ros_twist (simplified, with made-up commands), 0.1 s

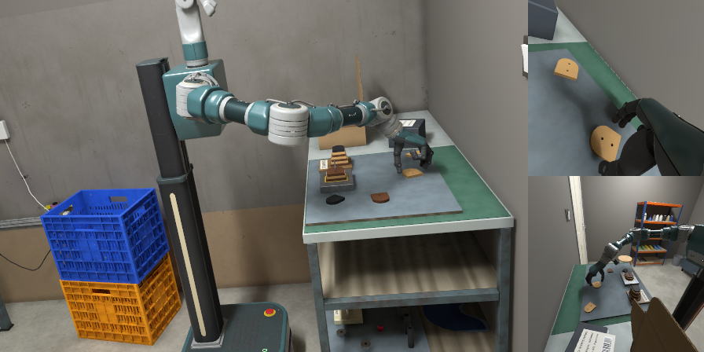R 674 -103 889, 1 0 -100, 96 29 1, 61, tips 15 8 125, 23 85 126, 6 85 125, -9 40 66, -21 40 59. Camera 442 -1578 1458, -14 93 -35, 98 9 -15

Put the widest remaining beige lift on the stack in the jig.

twist: {linear: {x: 0.000, y: 0.000, z: 0.000}, angular: {x: 0.00, y: 0.00, z: 0.00}}
gripper: {position: 0.061}
thumb: {thumb_x: 0.000, thumb_y: 0.000, thumb_z: 0.000}
index: {index_x: 0.000, index_y: 0.000, index_z: 0.000}
middle: {middle_x: 0.000, middle_y: 0.000, middle_z: 0.000}
ring: {ring_x: 0.000, ring_y: 0.000, ring_z: 0.000}
little: {little_x: 0.000, little_y: 0.000, little_z: 0.000}
